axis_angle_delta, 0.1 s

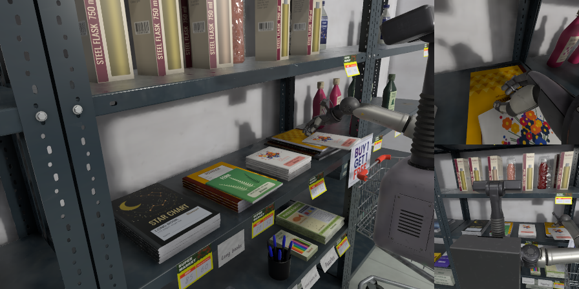R 545 -381 77, 45 53 -72, 71 -70 -7, 27, tips 13 20 104, 17 59 105, 3 59 105, -10 60 102. Base. Camera -72 732 459, 68 -65 -32, -70 -71 -5

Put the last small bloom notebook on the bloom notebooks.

position: -1.2 0.0 0.0; rotation: 1.00 -0.08 -0.06 0.5; gripper: 2.6; thumb: 0.0 0.0 0.0; index: 0.0 -0.1 0.0; middle: 0.0 0.0 0.0; ring: 0.0 -0.1 0.0
base: 0.0 0.0 0.0
